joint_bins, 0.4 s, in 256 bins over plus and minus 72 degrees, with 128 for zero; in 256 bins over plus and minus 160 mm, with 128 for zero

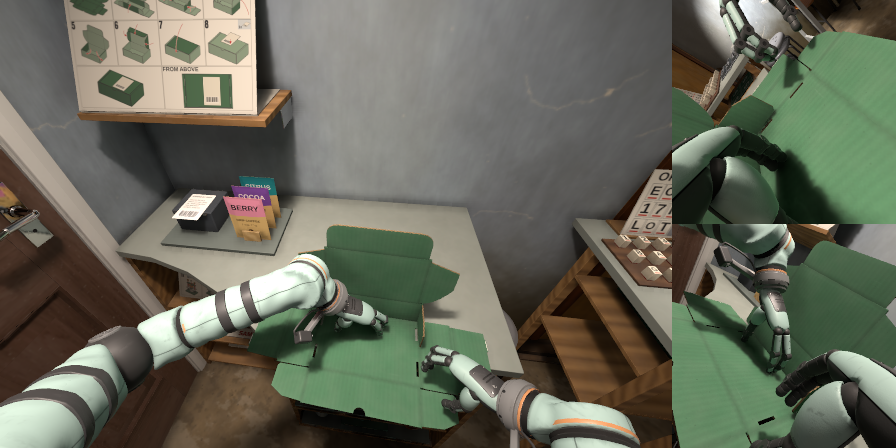R joints 2 45 -23 141 51 -63 41, 337 -124 857, 9 35 -93, 84 48 26, 44, tips 12 11 104, 17 68 105, 4 68 105. L joints 47 33 -50 102 81 -72 -7, 442 14 814, 13 0 -99, -9 100 -1, 76, tips 13 5 104, 18 -83 105, 3 -84 105. Torso joints 235. Base. Head 8 34. Camera 148 12 1368, 74 11 -66, 14 -99 -2

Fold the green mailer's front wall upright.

81 78 116 131 59 165 82 138 128 128 128 128 128 128 128 128 128 128 128 128 128 128 128 128 195 128 128 128 128 128 128 128 128 128 127 128 128 128 128 128
